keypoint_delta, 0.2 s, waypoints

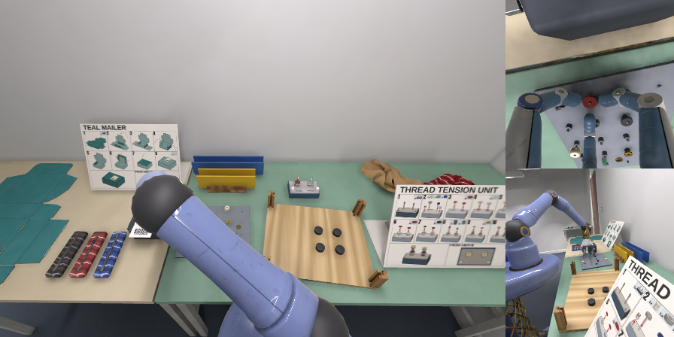R -248 768 439, 2 100 -1, 66 -1 75, 29, tips 0 -22 133, 20 12 132, -20 11 132. Base. Camera 789, 0 69 72, 100 0 0

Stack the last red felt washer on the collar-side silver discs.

R500503500497501496502501504t500500500i500500500m500500500
